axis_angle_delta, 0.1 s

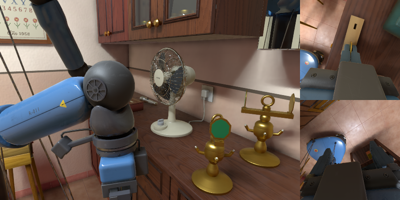R 383 -355 114, 8 -7 -99, 3 -100 7, 94. L 234 746 65, -19 29 -94, 83 56 0, 6. Base. Camera 392 -633 389, 12 96 -25, 99 -12 0

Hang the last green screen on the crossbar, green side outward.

right position: 0.0 0.0 0.0
left position: 0.1 -0.3 1.8; rotation: -0.01 0.02 -1.00 0.5; gripper: 0.0
base: 0.0 0.0 0.0
